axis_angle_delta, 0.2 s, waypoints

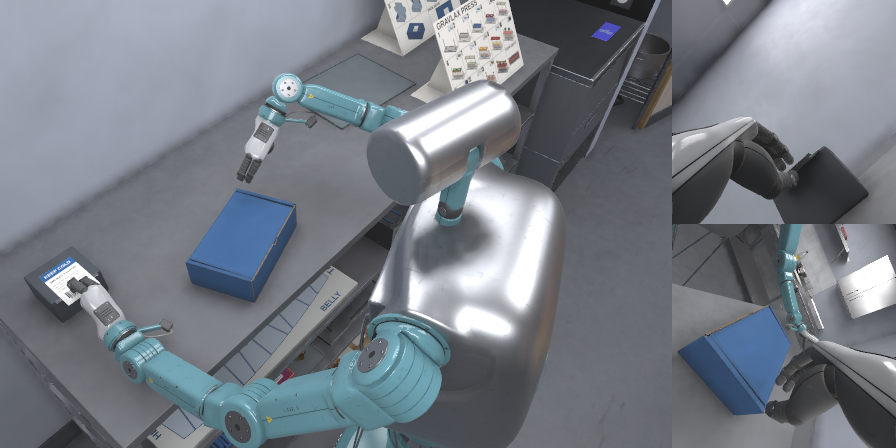R 562 -248 141, 34 10 -93, -4 100 9, 25, tips 15 27 125, 21 66 125, 5 67 125. L 748 163 79, 86 -27 -42, -40 13 -91, 10, tips 16 -36 123, 21 -60 124, 4 -61 124. Base. Camera 14 615 1040, 24 -64 -73, -93 -37 2

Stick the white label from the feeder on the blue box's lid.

right position: 0.0 0.0 0.0; gripper: 2.5; thumb: 0.0 0.0 0.0; index: 0.0 0.0 -0.1; middle: 0.0 0.0 0.0
left position: 0.0 0.0 0.0; rotation: -0.02 0.96 0.27 0.1; gripper: 1.8; thumb: 0.0 0.6 0.2; index: 0.0 -0.3 0.2; middle: 0.0 -0.2 0.1
base: 0.0 0.0 0.0
